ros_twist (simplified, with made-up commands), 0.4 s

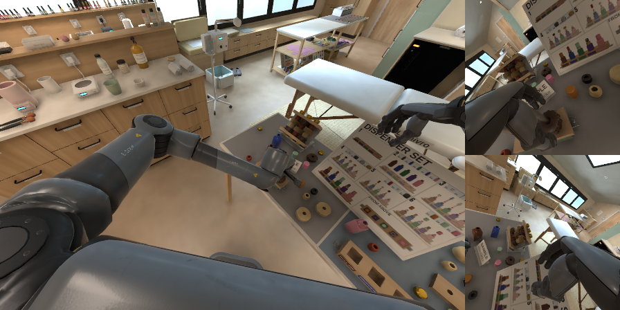R 526 -393 1191, 1 1 -100, 100 8 1, 37, tips 16 20 124, 26 73 125, 6 73 124, -15 74 121. L 498 -139 942, 0 -1 -100, -85 52 0, 62, tips 16 -7 124, 27 -86 125, 6 -86 124, -16 -86 121. Base. Camera 124 13 1522, 60 10 -79, 17 -99 0

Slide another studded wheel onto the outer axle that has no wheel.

right_twist: {linear: {x: -0.081, y: -0.106, z: 0.011}, angular: {x: 0.00, y: 0.00, z: -0.02}}
right_gripper: {position: 0.072}
right_thumb: {thumb_x: 0.000, thumb_y: -0.040, thumb_z: 0.000}
right_index: {index_x: 0.003, index_y: 0.038, index_z: 0.001}
right_middle: {middle_x: 0.000, middle_y: 0.041, middle_z: 0.000}
right_ring: {ring_x: -0.003, ring_y: 0.039, ring_z: 0.000}
left_twist: {linear: {x: 0.001, y: -0.001, z: 0.118}, angular: {x: 0.00, y: 0.00, z: 0.00}}
left_gripper: {position: 0.063}
left_thumb: {thumb_x: 0.000, thumb_y: 0.000, thumb_z: 0.000}
left_index: {index_x: 0.000, index_y: 0.000, index_z: 0.000}
left_middle: {middle_x: 0.000, middle_y: 0.000, middle_z: 0.000}
left_ring: {ring_x: 0.000, ring_y: 0.000, ring_z: 0.000}
cmd_vel: {linear: {x: 0.000, y: 0.000}, angular: {z: 0.000}}
